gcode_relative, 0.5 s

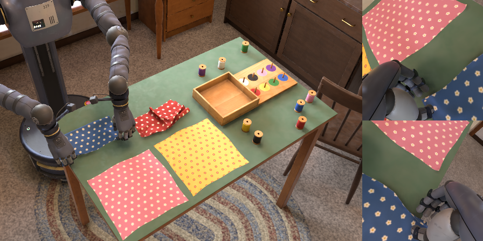R 682 -179 38, -32 8 -94, 95 9 -31, 22, tips 15 28 124, 21 66 125, 4 65 125, -13 66 121, -28 67 110. L 691 30 37, -32 -8 -94, -95 10 31, 22, tips 15 -28 124, 21 -66 126, 4 -65 126, -13 -66 121, -27 -68 110. Base. Camera 1659 -393 1310, -52 40 -75, 57 82 4

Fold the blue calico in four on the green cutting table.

T1 G91 G1 X13.4 Y0.6 Z21.6 A0.2 B-8.2 C1.8 S47.2
T1 M100 (thumb) 0.0 -13.6 0.1
T1 M100 (index) 0.0 13.1 -0.1
T1 M100 (middle) 0.0 13.6 0.0
T1 M100 (ring) -0.2 11.5 -0.6
T1 M100 (little) -0.3 13.6 0.3
T2 G91 G1 X13.4 Y1.7 Z22.5 A0.6 B-7.4 C-1.3 S46.5
T2 M100 (thumb) 0.1 13.5 0.0
T2 M100 (index) -0.2 -12.5 0.2
T2 M100 (middle) 0.0 -13.5 0.0
T2 M100 (ring) 0.0 -11.3 -0.6
T2 M100 (little) -0.1 -12.9 0.0
